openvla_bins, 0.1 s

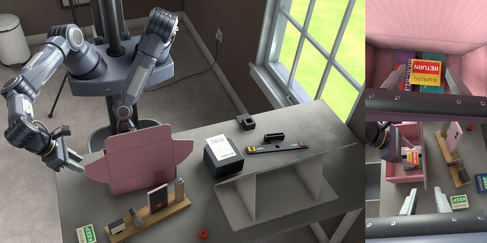R -328 135 1191, 50 47 73, 31 68 -66, 34. L -177 169 1389, 15 94 30, -95 22 -22, 79. Base. Camera 1179, 1 -69 -72

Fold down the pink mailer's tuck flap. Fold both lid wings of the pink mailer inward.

128 128 128 128 128 128 78 131 115 117 127 130 131 91 128 128 128
